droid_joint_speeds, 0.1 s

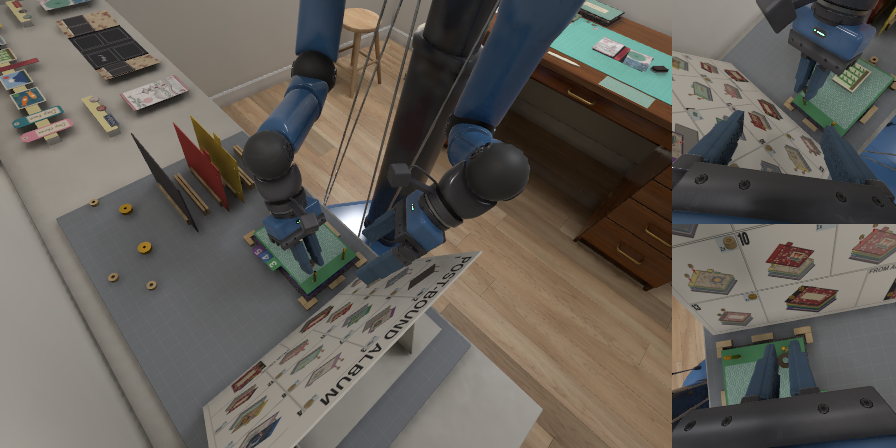R joints -36 18 88 24 -87 129, 451 169 102, 0 50 -87, 100 0 0, 16. L joints 30 -15 139 34 -99 104, 399 254 198, 56 -32 -76, -76 -56 -32, 94. Torso joints 717. Base. Camera 651 391 670, -43 -37 -82, -74 67 8

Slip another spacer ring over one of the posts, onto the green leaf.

[-0.01, 0.02, -0.03, 0.00, 0.02, 0.00, 0.91, 0.00, 0.00, 0.00, 0.00, 0.00, 0.00, 0.00, 0.000, 0.000, 0.000, 0.00]
